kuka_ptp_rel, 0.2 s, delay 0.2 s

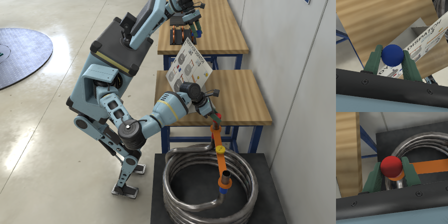R joints 113 55 -68 110 -114 75 38, 616 -254 173, 62 16 -77, 26 -97 1, 37. L joints 152 64 -78 115 -74 94 31, 459 275 340, 43 -20 -88, -44 -90 0, 37. Torso joints 339. Base. Camera 598 -1258 1027, -16 75 -64, 98 19 -2

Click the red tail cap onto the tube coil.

R: PTP_REL {A1 -0.32, A2 0.18, A3 -0.07, A4 0.20, A5 -0.25, A6 -0.28, A7 0.09}
R: GRIP(27.4)
L: PTP_REL {A1 0.03, A2 0.03, A3 0.02, A4 0.05, A5 0.03, A6 0.02, A7 0.03}
L: GRIP(27.2)
